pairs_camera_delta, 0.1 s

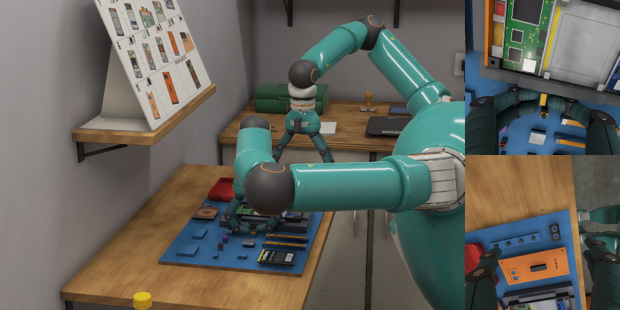R 175 27 1943, 2 95 31, 91 10 -39, 126, tips 0 -75 146, 12 74 147, -12 74 147. L 46 173 1727, -1 95 30, 100 3 -7, 13, tips 0 16 130, 12 -14 130, -12 -14 131. Base. Camera 1602, -2 -95 -30

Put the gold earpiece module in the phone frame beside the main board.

R: thumb thumb_x=+0 thumb_y=+0 thumb_z=+0 index index_x=+0 index_y=+0 index_z=+0 middle middle_x=+0 middle_y=+0 middle_z=+0 | L: position x=+0 y=+0 z=+0 grip=-6 thumb thumb_x=+0 thumb_y=-5 thumb_z=+0 index index_x=+0 index_y=+4 index_z=+1 middle middle_x=+0 middle_y=+4 middle_z=+0 | base forward=+0 left=+0 turn_left=+0.0
